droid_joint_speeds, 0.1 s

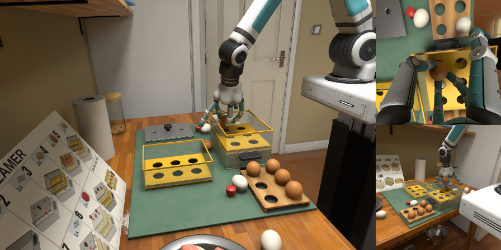R joints -1 20 124 -24 39 -99, 488 -56 128, 0 -26 -97, -49 84 -22, 35, tips 0 -26 147, 92 -30 144, 15 21 147, -14 19 146, -94 -30 143. Torso joints 773. Base. Camera 751 756 459, -14 -91 -38, -99 16 -4

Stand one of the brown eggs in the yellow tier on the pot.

[0.00, 0.12, 0.01, -0.07, -0.12, 0.09, 0.88, 0.000, 0.000, 0.000, 0.000, 0.000, 0.000, 0.000, 0.000, 0.000, 0.000, 0.000, 0.000, 0.000, 0.000, 0.000, 0.000, 0.000, 0.000, 0.00]
